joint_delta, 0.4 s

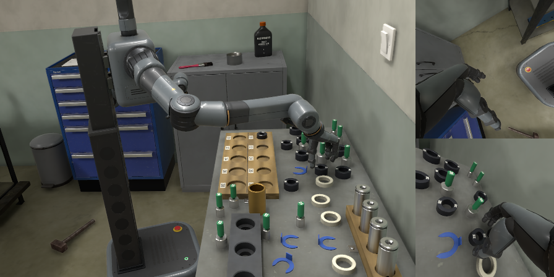R joints 18 71 -17 79 85 -53 -22, 593 -530 899, 0 0 -100, 95 30 0, 64, tips 17 6 124, 27 87 125, 6 87 125, -13 40 66. L joints -32 18 -8 132 8 -100 8, 239 316 776, -62 9 -78, -78 -5 62, 96, tips 17 13 122, 29 -106 123, 6 -107 125, -18 -107 121. Torso joints 672. Base. Camera -12 -1564 1543, 19 89 -42, 97 -24 -8

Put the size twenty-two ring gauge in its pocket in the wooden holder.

R504501489493506508495499t500500500i500500500m500500500r500500500 L500500499497499503500500 T502 B500500500
